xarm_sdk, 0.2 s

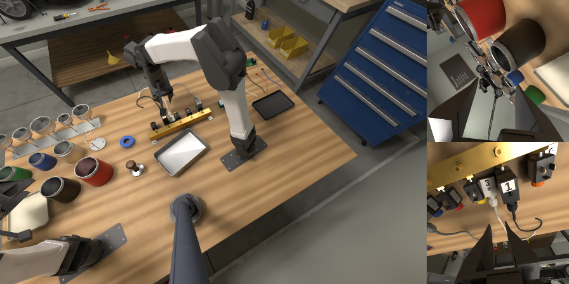R 410 -146 887, 30 -8 -95, 21 98 -1, 29. L 302 356 931, 72 -53 -45, 13 74 -66, 75. Camera -107 -36 1446, 39 -26 -88, -56 -83 0
right.set_servo_cartesian([410.0, -145.9, 887.2, -179.1, 18.0, 167.9])
right.set_gripper_position(325)
left.set_servo_cartesian([302.3, 355.7, 931.3, -124.2, 36.6, -148.4])
left.set_gripper_position(850)

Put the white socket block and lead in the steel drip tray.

right.set_servo_cartesian([412.0, -145.1, 879.2, -179.4, 18.4, 169.1])
right.set_gripper_position(283)
